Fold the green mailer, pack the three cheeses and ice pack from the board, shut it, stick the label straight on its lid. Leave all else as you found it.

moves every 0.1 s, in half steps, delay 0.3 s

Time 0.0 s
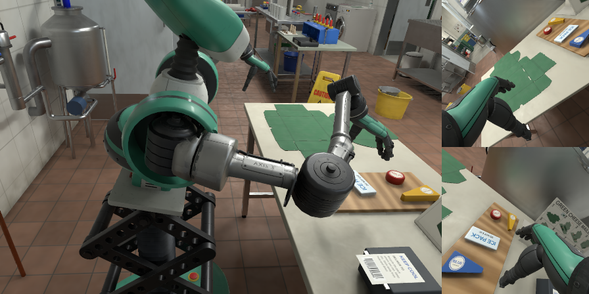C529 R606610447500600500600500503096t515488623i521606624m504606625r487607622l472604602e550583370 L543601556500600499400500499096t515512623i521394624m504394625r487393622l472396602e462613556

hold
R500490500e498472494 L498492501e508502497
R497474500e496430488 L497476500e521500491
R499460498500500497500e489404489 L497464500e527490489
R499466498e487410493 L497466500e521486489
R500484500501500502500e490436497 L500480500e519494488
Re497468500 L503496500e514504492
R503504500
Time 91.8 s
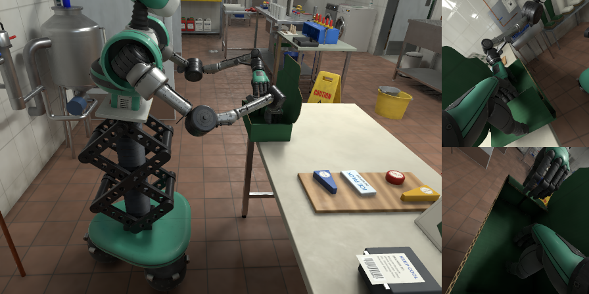C529 R558650565501600500515500599046t515518624i520581625m504578625r487580622l472581609e488611497 L548631604503598479493522597062t514503624i521426625m504425625r488424622l472422609e471610651

Lt500485500
L498508501498500501500t499484500
Rt499499500 Lt499484499
Rt499499500i501500500 Lt499486499i499501500
Lt499488499
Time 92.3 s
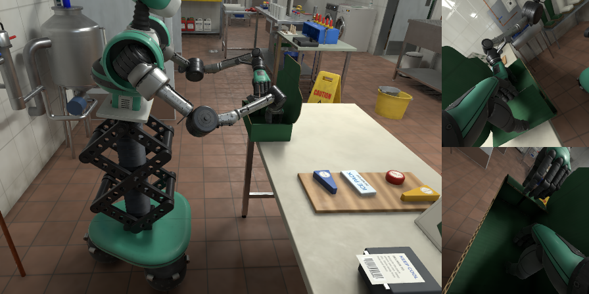C529 R559650565502600500515500599048t516516624i520579625m504579625r487580622l472581609e488611497 L549630605503598479493521598054t517493625i521423626m504425625r488424622l472422609e471610651

R498514497497500502500 L497520500497500502500
R494530492494500505500 L494532502495500504500t498497500i500501500
R490536490492500506500 L492530503499500506500t498502501i500502500
R491538492 L497514502506500505500t499508502
R494538492492498506500t501498501 L500506500t501517503i501497500m500496501r500496500l500496500
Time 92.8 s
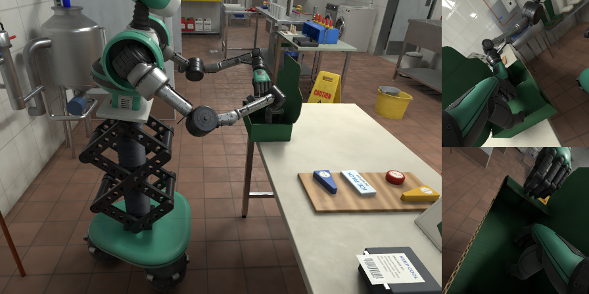C529 R559650565501600500515500599050t515515624i521580625m504579625r487580622l472581609e488611497 L549630604503598479493521597033t516473623i520424626m504425625r488424622l472422609e471610651

L501508502t503525502i501489499m500491500r500491500l501494500
Ri502498501 L501512504t503525501i501488499
Rm501499501 L502516506497500502500t504521500i500490499m500494500l500496500
Ri503498501 L502516506496500501500t505512499i500497500l500497500
Ri503498501 L502512506496500501500t503503500i500501501m500497501
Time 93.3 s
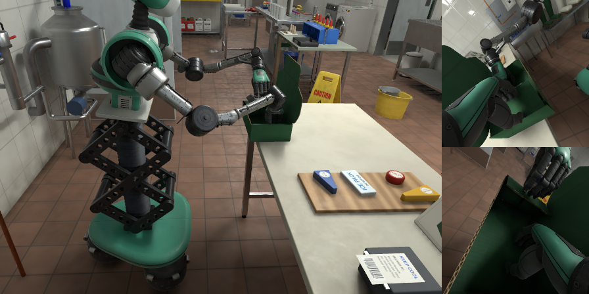C529 R558650565501600499515501599050t515515624i520581625m504580625r487580622l472581609e488611497 L548630604501598481493519598051t512485624i521419625m504419625r488418622l473417609e471609651

Rt500497501 Lt501490501i500506501m500502500r500504500l500503500
Lt500486501r500506500
Rt500497500i502498501 Lr500505500l500505500
Lt501490501i500502500m500502500
Ri503498501 Lt501491500m500501500r500495500l500496500
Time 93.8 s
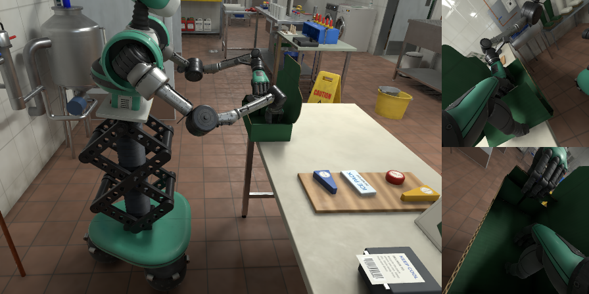C529 R559650565501600499515501599050t515515625i521580625m504579625r487580622l472581609e488611497 L548631606501598480493521598068t515499624i521417626m504416625r488418622l473416610e471610652

Ri503498501 Lt501489500i500503500m500503500r500502500l500499500
Lt501488500i500504500m500503500l500499500
Lt501487500i500505500m500504500r500506500l499500500
Rt500497500 Lt501486499i500506499m500504499r500504500l500501500
Ri503497500 Lt501487499i500504499r500503500l500501500
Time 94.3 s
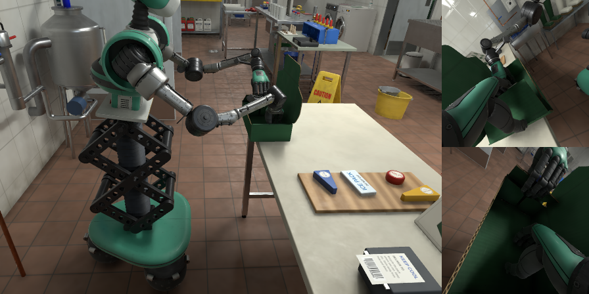C529 R559650565501600500516500599050t515515625i521580626m504579625r487580622l472581609e488611497 L548630605501598480493520598058t514492624i521420626m504420625r488420622l473415609e471610652

Lt501490500m500501500r500503500
Lt501493500i500500501
Rt500497500 L503510500496500501500t501495500i500499500
Rm499500500 L501492512491500502500t501495500m500499500
Rm499501500 L500470523486500501500t501496500
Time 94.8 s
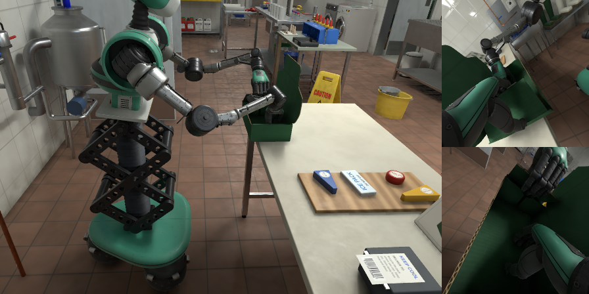C529 R558650565501600500515500599050t515514624i522579625m504579625r487580622l472581609e488611497 L548630606502598480493520598052t514491624i521423625m504424625r488426622l473414609e471610652

Ri500499501 L502456532483500501500t500497500i500501500r500501500
Rm500501501 L501456534480500500500t500498500i500499500m500498500r500493500l500503500
L501462534474500500500
Rt502497501i500499501 L502470532472500499500
L503480533469500499500
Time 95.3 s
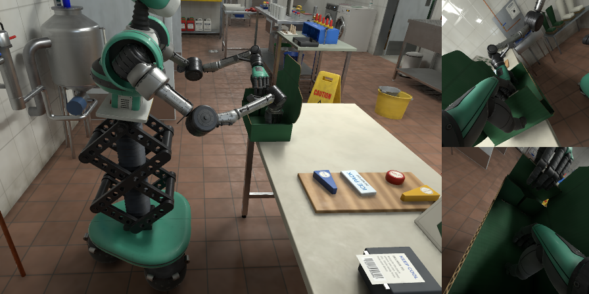C529 R558650565500600500515500599050t514514624i522579625m504579625r487580622l472581609e488611497 L547623610502596470493530595050t515488624i521422625m504423625r488427622l473415609e470609654

L501488537466500498500
Ri499499500 L501500547463500498500
Rt502498500 L501512557463500498500
L500520563467500500500
Ri499500501m501501501 L501520557474500500500
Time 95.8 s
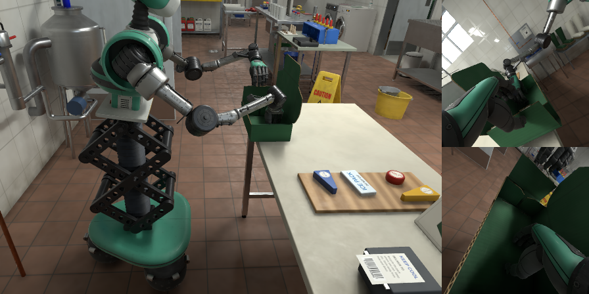C529 R558650565500600500515500599050t514514625i522579626m504579625r487580622l472581609e488611497 L547616618504584445494555583050t515486624i521421625m504421625r488420622l473418609e468610655

Rt503498500 L503512533484500499500
Rm501502501
Rt502499500 L504504499
Rt502500500
hold
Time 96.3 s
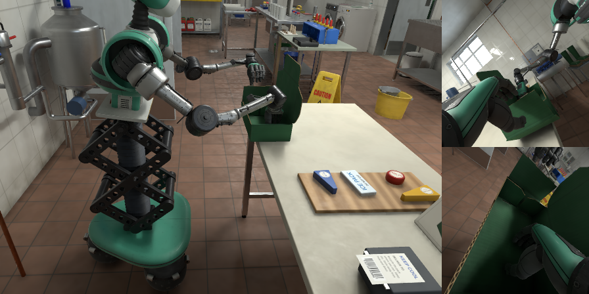C529 R558650565500600500514500599051t515513624i521578625m504579625r487580622l472581609e488611497 L546619630506568427494573568050t515486624i521421625m504421625r488420622l473418609e468609655

Ri500500501
Rt501501500 L506504501
L506506501
Ri499501500
Rt500502500
hold
Rm500500501
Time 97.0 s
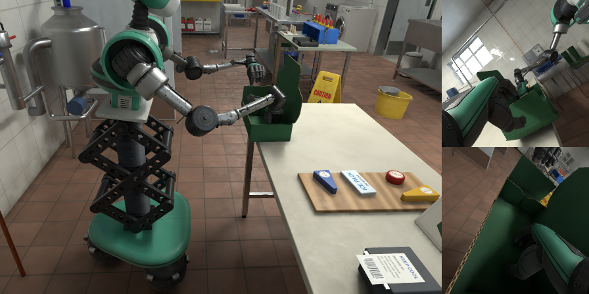C529 R558650565500600500514500599052t516513624i521579626m504580625r487580622l472581609e488611497 L546619630505569428494573569050t515486624i521421625m504421625r488420622l473418609e469609655

Rt500502500i500500501 L509520508498500501500t500503500i500497500m500497500r500497500l500497500
L516550523493500500500
Rt500503500 L516572521487500500500t500502500
L512574499487500500500
Rm500500501 L509556465487500500500
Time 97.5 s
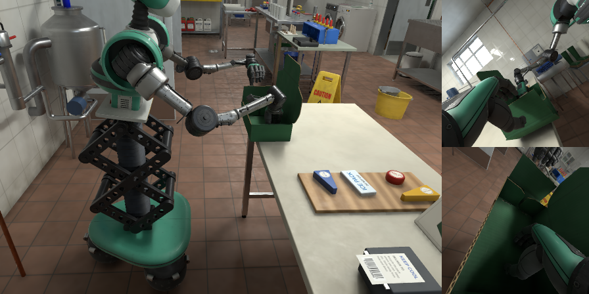C529 R558650565500600500514500599052t515513624i521579625m504580625r487580622l472581609e488611497 L546622631505568427494573568053t515487624i521419625m504420625r488419622l473416609e470607655

L509528440484500499500
L510510424486500498500
Rt500504500 L509502423
L509502430497500500500i500500501
Rm500499501 L509502440m500499501
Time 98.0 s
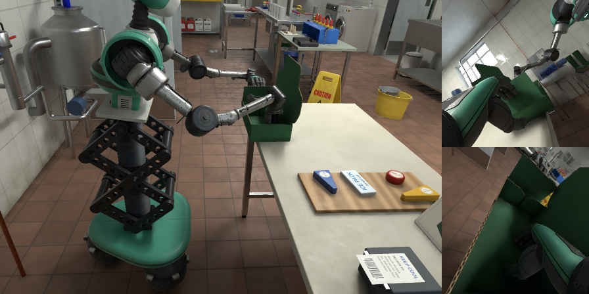C529 R558650565500600500514500599051t515513624i521579625m504580625r487580622l472581609e488611497 L548634624506558419495582558055t515489624i521418625m504418625r488417622l473415609e473610648

L508502451501500502500
L506502462506500501500e489512496
Rt499503500 L506502475514500502500
L507504482525500503500
L506506485534500504500
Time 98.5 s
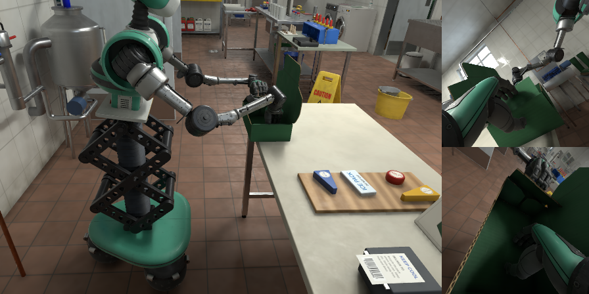C529 R558650565500600500514500599050t515514624i521579625m504580625r487580622l472581609e488611497 L549633608506557418496582557056t515489624i521418626m504417625r488417622l473415609e470616643

L505508486538500503500
L505508486538498503500
Ri500501500 L506508488537498502500
L506508488535500503500m501501500
L506510488535500503500
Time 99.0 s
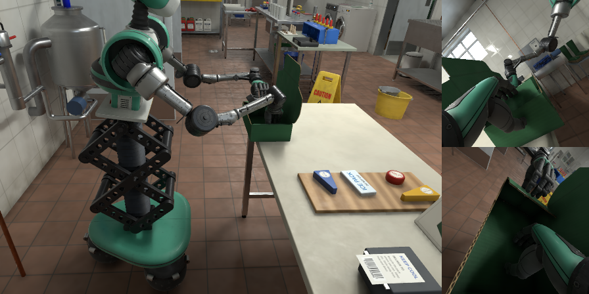C529 R558650565500600500514500599050t515514624i521579625m504580625r487580622l472581609e488611497 L549634604505576436494564576056t515489624i521418626m504417626r488417622l473415609e468616646

Ri501501501 L506514488536500505500
Rt499503500 L507516490538500503500
L507518490538500503500
Rm500499501 L505518491534500502500
L505514494524500502500m499500500
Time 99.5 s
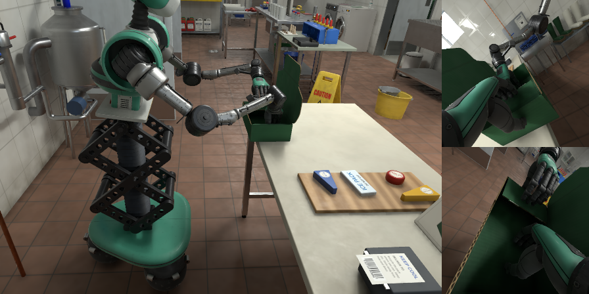C529 R558650565500600499515500599050t515515624i521579625m504580625r487580622l472581609e488611497 L550637602502593464493536593056t515489624i521418626m505418625r488417622l473415609e470613648

Lt500499501
Rt499502500 L504508499
Rm500498501 Lm500500499
Rt499501500
Li500501500m500501500r500502500l500502500
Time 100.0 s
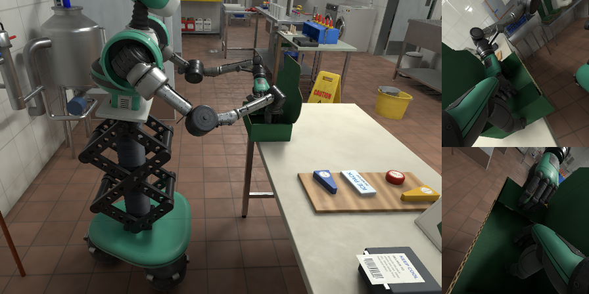C529 R558650565500600500515500599050t515515624i521579625m504580625r487580622l472581609e488611497 L550639602501599485493516599057t515489625i521418626m504417625r488417622l473415609e472611648

Lt500494499i500504499m500503500r500505500l500506500
L504506502501500502500
L501510504t500494499m500503500r500504500
L498512507504502502500t501493499i500504500m500505500r500503500l500503500
L496512508504502502500m500505500r500503500
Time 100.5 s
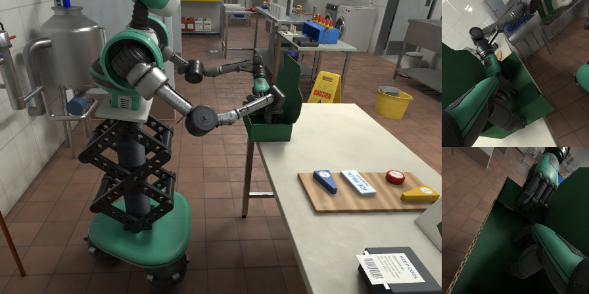C529 R558650565500600500515500599050t515515625i521579625m504580625r487580622l472581609e488611497 L550640602501599484493516599055t515488625i521419625m504417625r488421622l473419609e471612648

Ri500502500m499498500 L495514506506502501500t501495500i500505500m500505500r500504500l500503500
L494516505506502501500t501495500i500506500m500505500r500504500l500503500
Rt498500499 L488524504508504501500m500505500r500502499
Rt499500500 L476532501512504503500t501496500i500505500m500505500r500502499l500503500
Ri501502501 L473534498512504503500t500495500i500504500l500503500
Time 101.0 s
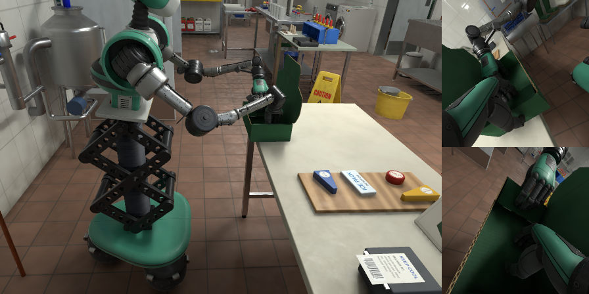C529 R558650565500600500515500599050t515515624i521579625m504580625r487580622l472581609e488611497 L548642603501599488494512599045t515482624i521422625m504422625r487425622l473424609e470612649

Rm500498501 L482528499508504501500t500495500i500504500m500503500l500504500
L492522503502502503500t500494499i500505499m500503499
L500514507499502506500t501493499i500506499m500504500l500503500
Rt499500500 L505512509499500508500t501492499i500506500l500503500
Ri501502501 L506508508497500510500t501493499i500506500m500503500
